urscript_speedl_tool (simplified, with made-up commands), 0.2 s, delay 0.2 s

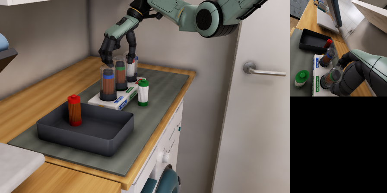R -79 319 1036, 0 100 0, -85 0 -53, 62, tips 19 16 149, 31 97 150, 9 98 150, -13 49 73. Camera 474, 2 41 91, 100 -4 0

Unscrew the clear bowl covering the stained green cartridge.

speedl(in_tool([0.004, -0.001, 0.002, 0.02, 0.02, 1.47]), a=5)
rq_move(117)
set_thumb([0.000, 0.000, 0.000])
set_index([0.000, 0.000, 0.000])
set_middle([0.000, 0.000, 0.000])
set_ring([0.000, 0.000, 0.000])
